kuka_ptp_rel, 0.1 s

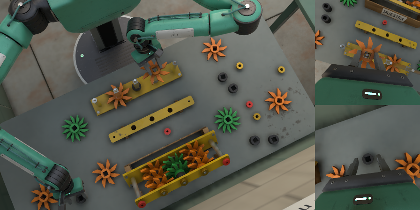R joints 95 55 -112 86 71 -49 -132, 735 -418 61, 51 -5 -86, -10 -99 0, 57. L joints 103 27 -96 143 71 -99 -55, 398 93 180, 50 10 -86, 18 -98 0, 40. Torso joints 628. Base. Camera 712 -60 1367, -14 8 -99, 43 90 1

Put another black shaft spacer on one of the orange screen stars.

R: PTP_REL {A1 -1.26, A2 -0.52, A3 -0.03, A4 -0.72, A5 -0.78, A6 1.03, A7 0.56}
L: PTP_REL {A1 -0.76, A2 -0.32, A3 -0.96, A4 0.05, A5 -1.34, A6 0.11, A7 0.54}
L: GRIP(0.6)
